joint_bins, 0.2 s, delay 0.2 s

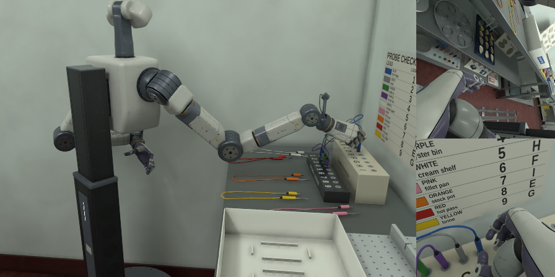R joints 40 17 41 78 -9 -56 48, 646 -657 157, 74 0 -68, 10 -99 12, 11, tips 18 29 107, 17 65 108, 6 43 74, -10 41 65, -21 39 59. L joints -35 16 -11 125 79 -93 18, 98 27 15, -83 -56 -3, -51 73 46, 96, tips 15 12 123, 21 -106 124, 4 -106 125, -13 -107 122, -28 -104 102. Torso joints 770. Base. Camera -656 -1246 591, 64 70 -31, 74 -67 1

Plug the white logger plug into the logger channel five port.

116 134 113 145 148 121 99 29 128 128 128 128 128 128 128 128 128 128 128 128 128 128 128 128 128 128 128 128 128 128 255 128 128 128 128 128 128 128 128 128 128 128 128 128 128 128 128 128 128 128
